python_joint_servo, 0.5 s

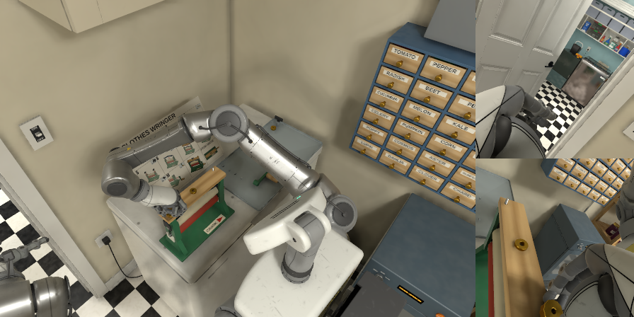R joints 125 17 -112 71 -37 106 6, 484 62 247, 0 -1 -100, -59 -80 1, 19, tips 16 32 134, 26 67 135, 7 69 135, -11 46 60. L joints 31 52 22 129 51 -94 99, 606 422 375, 62 -65 -44, -69 -72 7, 104, tips 9 10 133, 25 -112 135, 6 -113 135, -11 -113 131. Torso joints 679. Base. Camera -74 335 1124, 47 -49 -73, -71 -70 1
right.servo_j([2.188, 0.305, -1.959, 1.240, -0.648, 1.853, 0.099])
right.gripper.move(0.019)
right.move_thumb(0.016, 0.032, 0.134)
right.move_index(0.026, 0.067, 0.135)
right.move_middle(0.007, 0.069, 0.135)
right.move_ring(-0.011, 0.046, 0.060)
left.servo_j([0.538, 0.901, 0.379, 2.254, 0.895, -1.634, 1.721])
left.gripper.move(0.104)
left.move_thumb(0.009, 0.010, 0.133)
left.move_index(0.025, -0.112, 0.135)
left.move_middle(0.006, -0.113, 0.135)
left.move_ring(-0.011, -0.113, 0.131)
torso.move(0.679)
base.move(0.000, 0.000, 0.000)

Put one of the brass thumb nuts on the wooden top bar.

right.servo_j([2.117, 0.498, -2.042, 1.368, -0.221, 1.496, 0.925])
right.gripper.move(0.005)
right.move_thumb(0.014, 0.046, 0.130)
right.move_index(0.024, 0.061, 0.133)
right.move_middle(0.007, 0.062, 0.132)
right.move_ring(-0.011, 0.046, 0.061)
left.servo_j([0.538, 0.902, 0.382, 2.254, 0.898, -1.634, 1.720])
